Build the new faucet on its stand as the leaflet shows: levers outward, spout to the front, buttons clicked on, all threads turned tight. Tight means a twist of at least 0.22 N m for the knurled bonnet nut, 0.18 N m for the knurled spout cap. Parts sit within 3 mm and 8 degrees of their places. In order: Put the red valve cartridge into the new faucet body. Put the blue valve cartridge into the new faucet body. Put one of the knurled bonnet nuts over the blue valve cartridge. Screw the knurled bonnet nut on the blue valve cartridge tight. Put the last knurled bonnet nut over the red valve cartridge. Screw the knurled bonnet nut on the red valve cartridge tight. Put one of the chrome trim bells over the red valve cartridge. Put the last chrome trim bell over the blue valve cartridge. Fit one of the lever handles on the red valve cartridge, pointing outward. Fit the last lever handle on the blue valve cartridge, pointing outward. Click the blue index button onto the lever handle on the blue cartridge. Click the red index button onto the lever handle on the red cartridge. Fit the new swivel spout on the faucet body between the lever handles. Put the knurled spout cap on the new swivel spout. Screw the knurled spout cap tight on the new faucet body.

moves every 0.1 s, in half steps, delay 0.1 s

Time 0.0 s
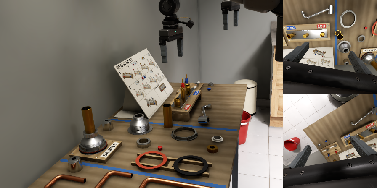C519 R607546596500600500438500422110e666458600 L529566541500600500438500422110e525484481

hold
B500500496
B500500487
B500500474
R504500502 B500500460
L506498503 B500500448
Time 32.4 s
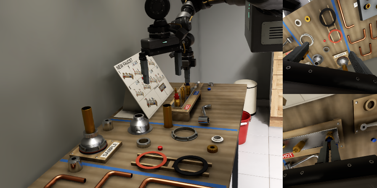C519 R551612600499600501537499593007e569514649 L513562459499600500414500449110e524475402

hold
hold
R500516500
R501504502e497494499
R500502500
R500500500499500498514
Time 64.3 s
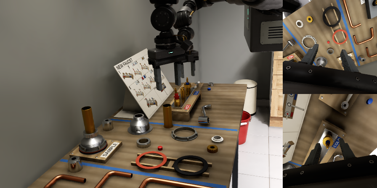C519 R553599605500600500595500532050e577502656 L520576467500600500411500454052e513483415

R518362547e569372524 L571606542500512500500
R518370542e574388520 L576610527502512499500
R514386535e568408513 L580610512502512499500
R511414528e554432505 L581606496502512499500
R506440519e538448500 L582604488500512500500
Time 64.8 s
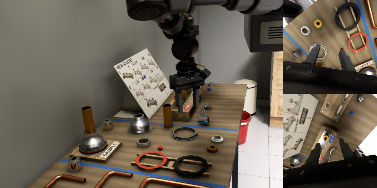C519 R556569615500600500595500532050e593478660 L538602475500600500407500463052e504507434

R504464513 L575594484501510502500
R503478508 L563580486501508502500
R501488504 L545558489500506500500
R501494502 L525542492500504500500
L511528496
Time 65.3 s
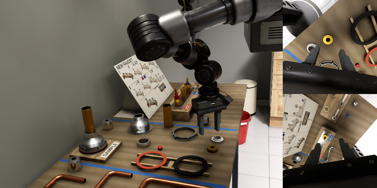C519 R557562618500600500595500532050e596473660 L552621472500600500405500469052e506530439

L502518499
L500510500
hold
hold
hold
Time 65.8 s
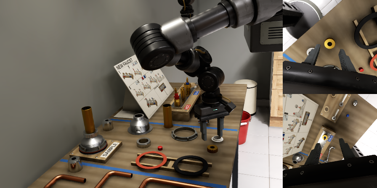C519 R557562618500600500595500532050e596473660 L553625471500600500405500470052e506532438

L500514500
L500530500
L500546500e520544470
L500552500e527554461
L499546498e526548464
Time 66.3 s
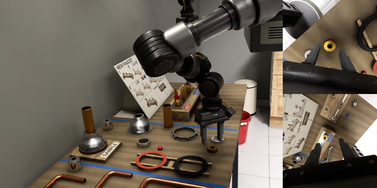C519 R557562618500600500595500532050e596473660 L553632472500600500405500470052e510539434

L499534498
L500520500
L501512502
hold
L500502500
